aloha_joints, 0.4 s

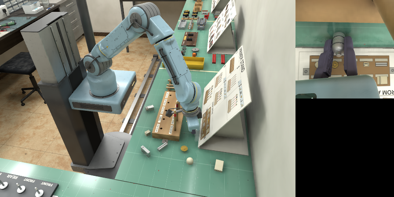R joints 19 45 -9 101 14 35 -68, 562 -215 22, 13 3 -99, -25 97 0, 19. Torso joints 484. Base. Camera 587 -936 743, -23 76 -61, 97 23 -7
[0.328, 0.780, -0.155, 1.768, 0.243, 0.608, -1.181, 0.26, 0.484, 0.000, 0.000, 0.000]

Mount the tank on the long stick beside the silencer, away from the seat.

[0.325, 0.767, -0.160, 1.769, 0.234, 0.623, -1.179, 0.00, 0.484, 0.000, 0.000, 0.000]
